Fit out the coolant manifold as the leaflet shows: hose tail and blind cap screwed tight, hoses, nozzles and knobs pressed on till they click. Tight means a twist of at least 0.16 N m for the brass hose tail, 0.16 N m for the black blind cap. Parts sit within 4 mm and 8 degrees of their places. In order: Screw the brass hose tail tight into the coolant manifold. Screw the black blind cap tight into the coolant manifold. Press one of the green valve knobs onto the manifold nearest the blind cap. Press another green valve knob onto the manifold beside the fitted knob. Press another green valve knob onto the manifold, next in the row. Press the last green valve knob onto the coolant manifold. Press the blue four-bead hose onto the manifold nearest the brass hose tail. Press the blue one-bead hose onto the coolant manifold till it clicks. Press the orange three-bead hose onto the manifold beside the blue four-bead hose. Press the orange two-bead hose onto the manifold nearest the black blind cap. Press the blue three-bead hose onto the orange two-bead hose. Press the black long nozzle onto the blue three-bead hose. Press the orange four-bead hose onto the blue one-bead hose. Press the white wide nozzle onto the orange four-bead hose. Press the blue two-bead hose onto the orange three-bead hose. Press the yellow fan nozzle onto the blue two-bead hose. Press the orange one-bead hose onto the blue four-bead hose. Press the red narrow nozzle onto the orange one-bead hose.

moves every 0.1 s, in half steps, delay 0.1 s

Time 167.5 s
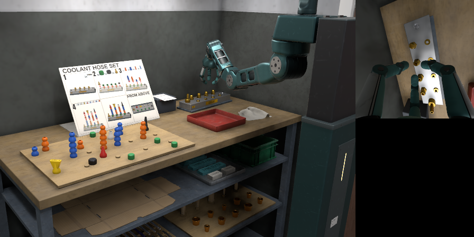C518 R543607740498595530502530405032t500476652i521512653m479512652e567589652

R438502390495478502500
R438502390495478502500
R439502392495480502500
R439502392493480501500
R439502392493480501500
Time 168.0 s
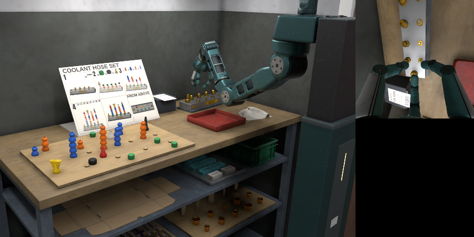C518 R528607713491596527520528406032t500476652i521512653m479512652e561603641

R437502391495480502500
R437500391496480500500
R437502391496480500500
R439502392495480502500
R439502392495478502500
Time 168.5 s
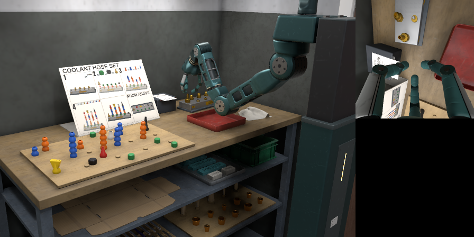C518 R512607685487597522536525410032t500476652i521512653m479512652e552610628

R439500392495478502500
R439500392495480502500
R439500392495480502500
R441500393495480502500
R441500393496480503500
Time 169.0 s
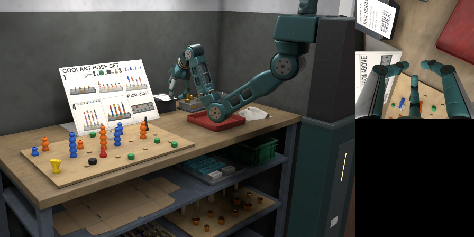C518 R496608656482597515552523418032t500476652i521512653m479512652e544612615

R441500393496480503500
R441500393495478502500
R441500393496478500500
R441498393496480503500
R438498394496480503500
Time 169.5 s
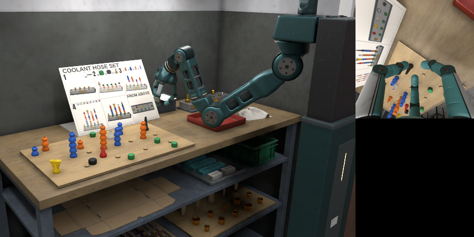C518 R481608628479597508566521428032t500476652i521512653m479512652e536612600

R439500392496480503500
R441500393496480503500
R441500393496480503500
R440500395495480502500
R441500393495480502500
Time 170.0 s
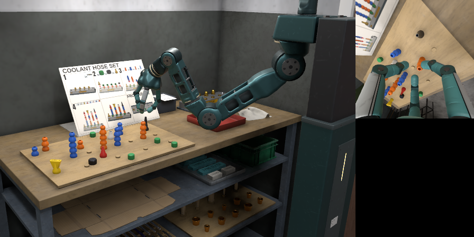C518 R465607600476597502578520440032t500476652i521512653m479512652e531609585

R441498393496480503500
R441500393496478503500
R440500395496478503500
R441502396495476504500
R444506400495474504500
